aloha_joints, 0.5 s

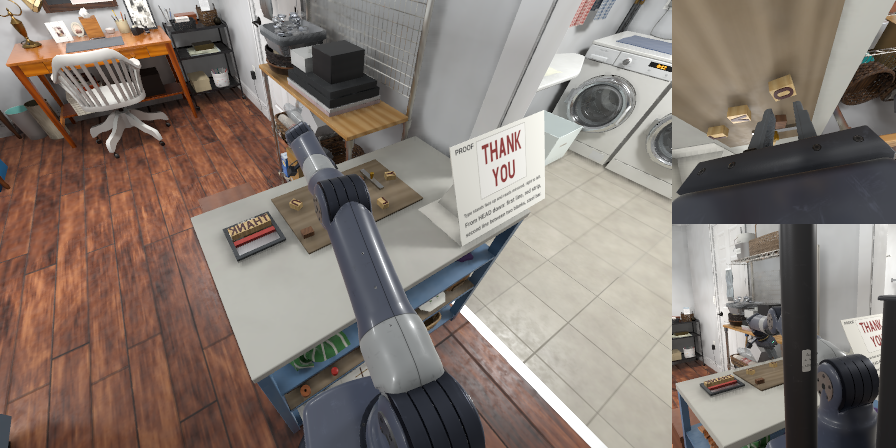R joints -7 79 14 -27 76 -109, 798 -8 72, 25 -41 -88, 86 51 1, 29. Torso joints 502. Base. Head -12 47. Camera 20 137 688, 67 -14 -73, -21 -98 0
[-0.122, 1.381, 0.239, -0.470, 1.325, -1.911, 0.26, 0.502, 0.000, 0.000, 0.000, -0.208, 0.821]

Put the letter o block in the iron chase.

[-0.122, 1.374, 0.281, -0.474, 1.279, -1.912, 0.40, 0.502, 0.000, 0.000, 0.000, -0.206, 0.821]
